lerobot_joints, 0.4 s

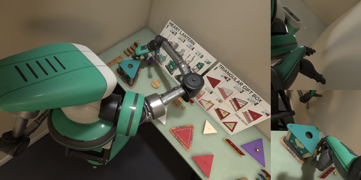R joints 109 55 -109 94 132 -65 -74, 482 -174 131, 0 1 -100, -16 99 1, 10, tips 19 29 107, 18 64 109, 7 44 71, -10 40 65, -21 40 58. L joints -54 14 1 133 20 87 -73, 223 305 240, 53 65 54, 3 62 -78, 96, tips 15 12 123, 21 -106 124, 4 -106 125, -13 -107 122, -28 -104 102. Torso joints 237. Base. Camera -99 -195 945, 40 0 -92, 22 -97 10
{"right_j1.pos": 108.8, "right_j2.pos": 55.4, "right_j3.pos": -109.2, "right_j4.pos": 93.6, "right_j5.pos": 132.0, "right_j6.pos": -64.9, "right_j7.pos": -73.8, "right_grip.pos": 11, "right_thumb_x.pos": 19.5, "right_thumb_y.pos": 29.0, "right_thumb_z.pos": 106.8, "right_index_x.pos": 17.7, "right_index_y.pos": 64.4, "right_index_z.pos": 108.5, "right_middle_x.pos": 6.7, "right_middle_y.pos": 44.4, "right_middle_z.pos": 70.8, "right_ring_x.pos": -9.5, "right_ring_y.pos": 40.5, "right_ring_z.pos": 64.6, "right_little_x.pos": -21.4, "right_little_y.pos": 39.9, "right_little_z.pos": 58.0, "left_j1.pos": -54.1, "left_j2.pos": 13.8, "left_j3.pos": 1.3, "left_j4.pos": 132.9, "left_j5.pos": 20.1, "left_j6.pos": 86.6, "left_j7.pos": -73.2, "left_grip.pos": 100, "left_thumb_x.pos": 15.1, "left_thumb_y.pos": 12.0, "left_thumb_z.pos": 123.1, "left_index_x.pos": 21.1, "left_index_y.pos": -105.7, "left_index_z.pos": 124.2, "left_middle_x.pos": 4.0, "left_middle_y.pos": -106.3, "left_middle_z.pos": 125.3, "left_ring_x.pos": -12.5, "left_ring_y.pos": -106.9, "left_ring_z.pos": 121.6, "left_little_x.pos": -28.1, "left_little_y.pos": -104.4, "left_little_z.pos": 102.2, "t1.pos": 236.8, "forward.pos": 0.0, "left.pos": 0.0, "turn_left.pos": 0.0}

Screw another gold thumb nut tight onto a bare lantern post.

{"right_j1.pos": 108.8, "right_j2.pos": 55.4, "right_j3.pos": -109.3, "right_j4.pos": 93.7, "right_j5.pos": 132.0, "right_j6.pos": -64.8, "right_j7.pos": -73.8, "right_grip.pos": 10, "right_thumb_x.pos": 5.2, "right_thumb_y.pos": 29.9, "right_thumb_z.pos": 106.3, "right_index_x.pos": 31.1, "right_index_y.pos": 62.3, "right_index_z.pos": 108.0, "right_middle_x.pos": 6.7, "right_middle_y.pos": 44.4, "right_middle_z.pos": 70.4, "right_ring_x.pos": -9.6, "right_ring_y.pos": 40.5, "right_ring_z.pos": 64.7, "right_little_x.pos": -21.3, "right_little_y.pos": 39.9, "right_little_z.pos": 58.1, "left_j1.pos": -54.1, "left_j2.pos": 13.8, "left_j3.pos": 1.3, "left_j4.pos": 132.9, "left_j5.pos": 20.1, "left_j6.pos": 86.6, "left_j7.pos": -73.2, "left_grip.pos": 100, "left_thumb_x.pos": 15.1, "left_thumb_y.pos": 12.0, "left_thumb_z.pos": 123.1, "left_index_x.pos": 21.1, "left_index_y.pos": -105.7, "left_index_z.pos": 124.2, "left_middle_x.pos": 4.0, "left_middle_y.pos": -106.2, "left_middle_z.pos": 125.3, "left_ring_x.pos": -12.5, "left_ring_y.pos": -106.9, "left_ring_z.pos": 121.5, "left_little_x.pos": -28.1, "left_little_y.pos": -104.4, "left_little_z.pos": 102.2, "t1.pos": 236.8, "forward.pos": 0.3, "left.pos": 0.0, "turn_left.pos": 0.0}
